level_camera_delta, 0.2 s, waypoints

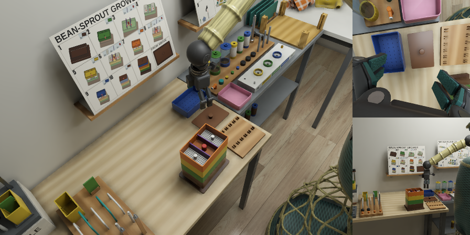R 26 825 784, -1 100 7, 38 6 -92, 112. Base. Camera 1767, -6 77 63, 100 8 0

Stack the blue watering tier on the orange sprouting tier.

R492521530502483499500
